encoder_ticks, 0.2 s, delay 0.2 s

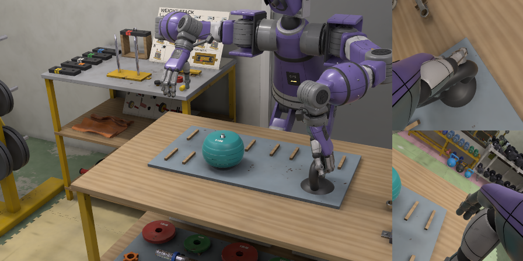R joints 130 77 -81 129 -110 79 -122, 477 -269 203, 5 2 -100, 100 -8 5, 80, tips 15 -1 124, 21 94 125, 4 95 125, -12 95 121. L joints 124 38 -96 72 89 -90 126, 612 215 80, 1 -52 -86, 4 -86 52, 0, tips 65 -96 79, 23 -80 105, 5 -85 111, -13 -78 106. Torso joints 363. Base. Camera 1889 552 831, -79 -43 -43, -46 89 -4
3523,2924,1130,3521,794,2952,665,80,15,-1,124,21,94,125,4,95,125,-12,95,121,3461,2477,954,2863,3061,1018,3482,0,65,-96,79,23,-80,105,5,-85,111,-13,-78,106,363,0,0,2048

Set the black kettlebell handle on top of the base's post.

3490,3009,1139,3537,822,2778,471,81,15,-1,124,21,94,125,4,95,125,-12,95,121,3485,2474,968,2871,3071,986,3489,0,64,-96,80,23,-80,105,5,-85,111,-13,-78,105,363,0,0,2048
